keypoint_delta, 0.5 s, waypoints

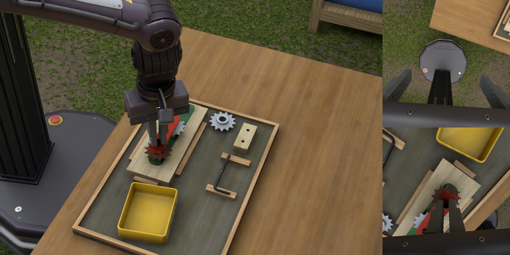R -52 871 800, 0 100 0, -95 0 -32, 8. L -88 642 1198, 0 100 0, -14 0 -99, 110. Camera 956, 1 72 69, 100 -1 0

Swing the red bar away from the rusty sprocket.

R500500500478500511523500488 L500500501500500499500500499
